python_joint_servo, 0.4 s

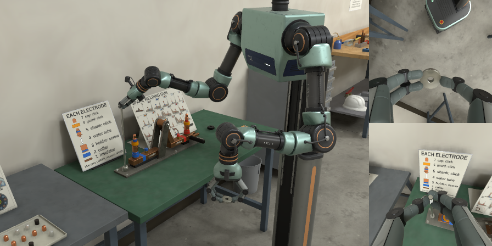R joints 15 9 97 -24 -77 134, 611 -410 359, 52 -53 -67, -71 -70 0, 0, tips 0 -9 143, 12 4 146, -12 8 146. L joints -1 21 105 21 -103 -25, 413 333 235, 0 0 -100, -86 51 0, 28, tips 0 25 130, 12 -21 131, -12 -20 131. Torso joints 935. Base. Camera 906 1332 940, -31 -88 -36, -94 33 -1
right.servo_j([0.266, 0.156, 1.692, -0.425, -1.346, 2.333])
right.gripper.move(0.000)
right.move_thumb(0.000, -0.009, 0.143)
right.move_index(0.012, 0.004, 0.146)
right.move_middle(-0.012, 0.008, 0.146)
left.servo_j([-0.014, 0.362, 1.839, 0.369, -1.805, -0.444])
left.gripper.move(0.028)
left.move_thumb(0.000, 0.025, 0.130)
left.move_index(0.012, -0.021, 0.131)
left.move_middle(-0.012, -0.020, 0.131)
torso.move(0.935)
base.move(0.000, 0.000, 0.000)

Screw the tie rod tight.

right.servo_j([0.424, 0.026, 1.473, -0.731, -1.501, 2.631])
right.move_thumb(0.000, 0.015, 0.129)
right.move_index(0.012, -0.018, 0.132)
right.move_middle(-0.012, -0.017, 0.132)
left.servo_j([-0.017, 0.366, 1.844, 0.373, -1.804, -0.441])
left.gripper.move(0.013)
left.move_thumb(0.000, 0.009, 0.122)
left.move_index(0.012, -0.008, 0.124)
left.move_middle(-0.012, -0.007, 0.125)
